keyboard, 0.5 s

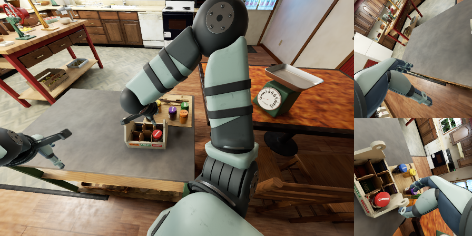R -102 425 379, 19 98 3, -21 1 98, 54, tips 13 6 104, 20 73 106, 5 73 105, -8 34 55. L -372 360 169, 0 100 0, 77 0 -64, 81, tips 13 10 103, 18 -89 104, 3 -89 105, -11 -90 102. Base. Head -50 48. Camera 640, 0 74 67, 100 0 0

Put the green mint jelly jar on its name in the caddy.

R> d6 r1 L> d6 r2 B -66 -42 -2.1
